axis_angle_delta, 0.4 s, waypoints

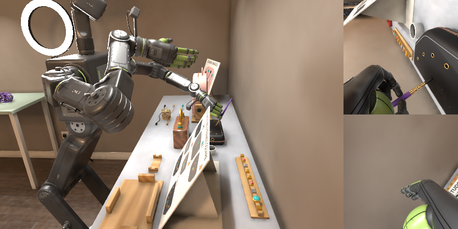R 411 -19 509, 45 89 -2, 82 -43 -38, 96, tips 15 -12 123, 21 106 124, 4 106 125, -13 107 122, -28 104 102. L 558 312 118, 82 3 -57, -6 100 -3, 0, tips 18 -35 107, 19 -54 108, 7 -45 63, -10 -43 56, -22 -42 51. Base. Camera 557 -863 577, -21 91 -35, 98 21 -5

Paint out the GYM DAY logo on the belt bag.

right position: 0.0 0.0 0.0; rotation: 0.97 -0.23 0.00 0.1
left position: 0.3 -1.8 0.0; thumb: 0.0 -0.6 -0.3; index: 0.1 0.7 -0.5; middle: 0.0 0.0 0.0; ring: -0.1 0.0 0.0; little: 0.0 0.0 0.0
